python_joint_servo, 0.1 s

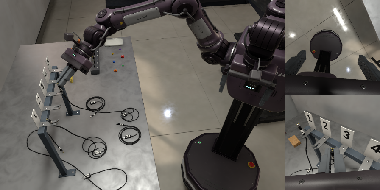R joints 153 21 119 82 49 5 172, 557 -655 358, 84 -19 -50, -22 -98 0, 6. L joints 170 -6 -124 84 -48 83 -171, 369 -74 411, 0 0 -100, 0 -100 0, 110. Torso joints 663. Camera 940 -99 909, -61 -35 -72, -49 87 -1
right.servo_j([2.677, 0.359, 2.085, 1.428, 0.856, 0.091, 2.997])
right.gripper.move(0.006)
left.servo_j([2.966, -0.099, -2.161, 1.473, -0.833, 1.447, -2.989])
left.gripper.move(0.110)
torso.move(0.663)

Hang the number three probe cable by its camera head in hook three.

right.servo_j([2.652, 0.393, 2.103, 1.377, 0.846, 0.093, 3.004])
right.gripper.move(0.000)
left.servo_j([2.967, -0.098, -2.162, 1.474, -0.833, 1.447, -2.990])
